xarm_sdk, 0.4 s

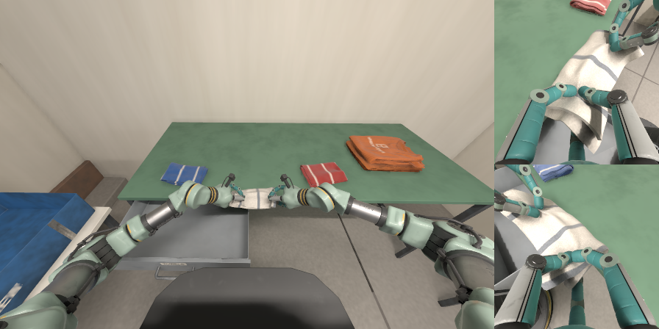R 546 -108 879, 48 61 -63, 48 -79 -39, 6, tips 0 -11 143, 7 -6 139, -10 8 145. L 546 29 880, 44 -64 -63, -53 -75 39, 8, tips 0 12 144, 11 -2 143, -12 -6 144. Base. Head 0 42. Camera 110 0 1463, 74 0 -67, 0 -100 0
right.set_servo_cartesian([545.6, -108.3, 879.0, -148.1, -42.0, 8.8])
right.set_gripper_position(34)
right.move_thumb(0.0, -10.9, 143.4)
right.move_index(7.0, -5.5, 139.4)
right.move_middle(-10.0, 8.2, 144.5)
left.set_servo_cartesian([546.4, 29.1, 880.2, 148.4, -42.2, -12.7])
left.set_gripper_position(48)
left.move_thumb(0.0, 11.9, 144.1)
left.move_index(10.7, -2.3, 142.9)
left.move_middle(-11.8, -6.0, 144.0)
base.move(0.0, 0.0, 0.0)
head.move(0.1, 42.0)

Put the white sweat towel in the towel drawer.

right.set_servo_cartesian([510.4, -122.2, 889.2, -153.3, -38.3, 9.2])
right.set_gripper_position(160)
right.move_thumb(0.0, 14.0, 126.3)
right.move_index(-21.3, -11.9, 117.4)
right.move_middle(22.7, -13.1, 114.1)
left.set_servo_cartesian([511.5, 17.4, 890.1, 152.2, -38.9, -15.2])
left.set_gripper_position(159)
left.move_thumb(0.0, -14.4, 125.6)
left.move_index(-21.0, 11.9, 116.0)
left.move_middle(21.8, 12.6, 114.2)
